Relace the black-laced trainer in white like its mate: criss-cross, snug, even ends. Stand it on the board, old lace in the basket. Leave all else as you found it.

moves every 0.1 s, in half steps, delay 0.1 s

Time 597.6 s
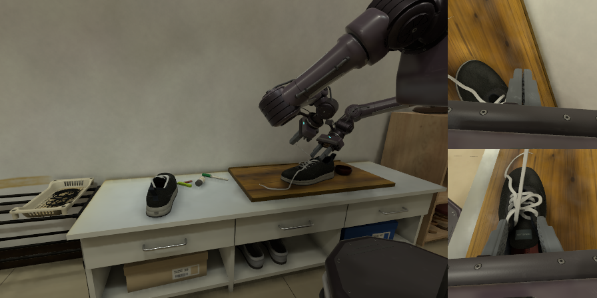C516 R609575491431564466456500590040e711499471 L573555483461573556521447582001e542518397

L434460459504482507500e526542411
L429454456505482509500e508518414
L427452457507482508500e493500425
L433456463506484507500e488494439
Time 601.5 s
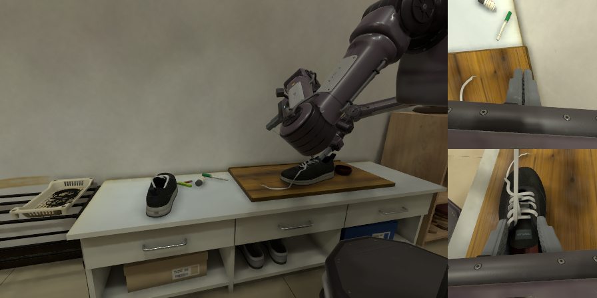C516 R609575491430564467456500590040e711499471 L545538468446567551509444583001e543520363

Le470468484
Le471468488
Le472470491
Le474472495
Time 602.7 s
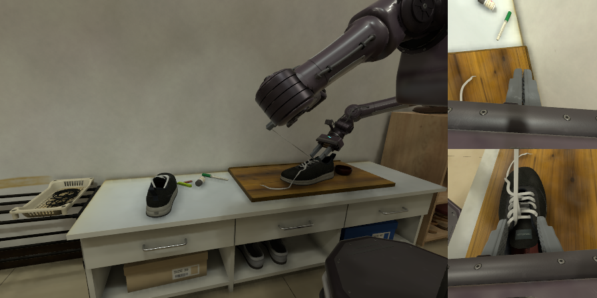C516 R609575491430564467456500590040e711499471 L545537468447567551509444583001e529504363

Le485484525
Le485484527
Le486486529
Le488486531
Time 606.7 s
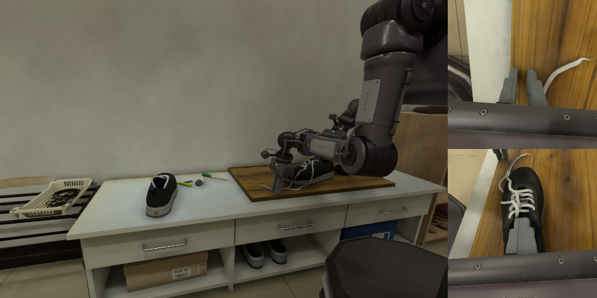C516 R614569494431564466456500590000e716496472 L553598449485599498480499598013e582538369

L492460509505532511500
L492480509507544517500
L489490512508550519500
L489492514508550521503
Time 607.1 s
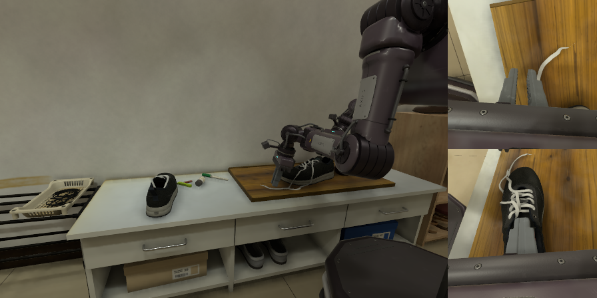C516 R614569494431564466456500590000e716496472 L551592451475596508511494599013e579536363

L490490515510550520500e511492459
L490490515509552518500e505488455
L492490515508550519500e498486457
L492490515509550518500e493486460
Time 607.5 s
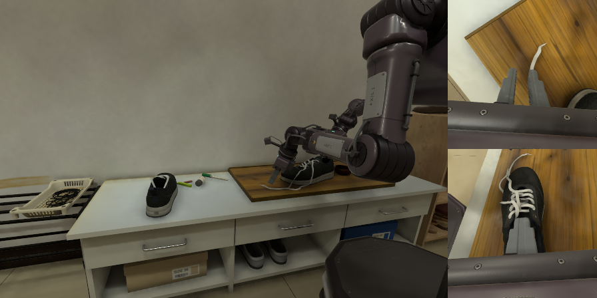C516 R614569494431564466456500590000e716496472 L549591455468591526549493587016e579534353

L492490515509552518500e482482461
L494490514508552519500e473480466
L494490514510550520500
L495492512509546518500
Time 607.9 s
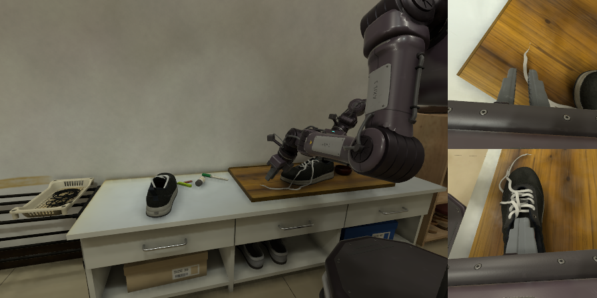C516 R614569494431564466456500590000e716496472 L547589458469584544580498561016e574529345

L498494507505528509500
L501496502501510502500
L500498500
hold
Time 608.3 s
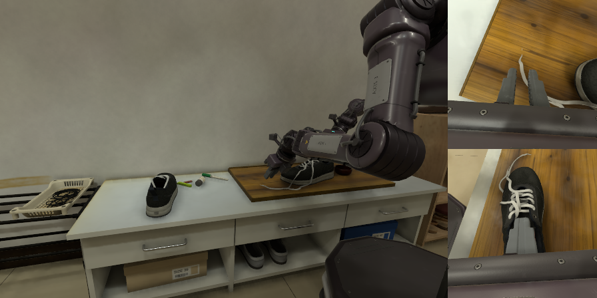C516 R614569494431564466456500590000e716496472 L547588460471582550587500550016e572528343

hold
Le467490501
Le430476504
Le417468508
L500498500e419466513
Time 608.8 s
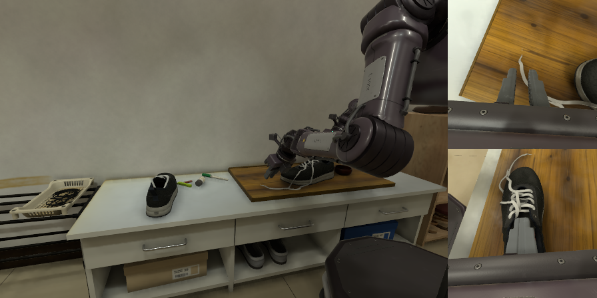C516 R614569494431564466456500590000e716496472 L547588460471582550587500550016e560523344

Le422464519
Le426462524
Le431460529
Le438458531
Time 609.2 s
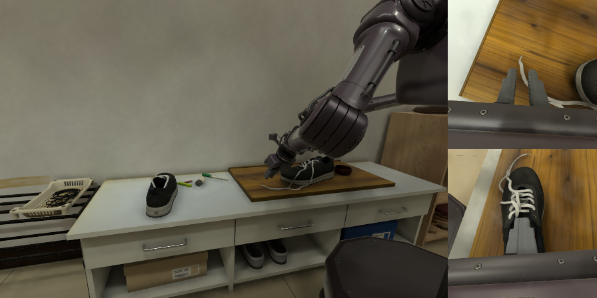C516 R614569494431564466456500590000e716496472 L547588460471582550587500550016e543514349

Le444460535
L502500499e448460536
Le455462538
Le463464536
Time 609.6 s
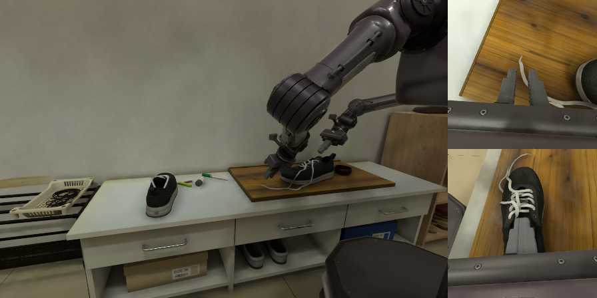C516 R614569494431564466456500590000e716496472 L547588460471582550587500550016e531505357

Le466466535
Le471468536
Le477472534
Le480474531
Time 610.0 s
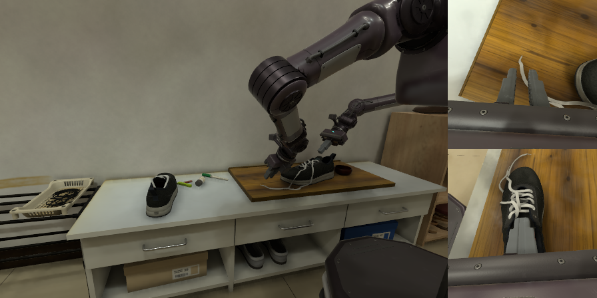C516 R614569494431564466456500590000e716496472 L547588460471582550587500550016e525497364

Le484476530
Le486478529
Le487480527
Le489480526
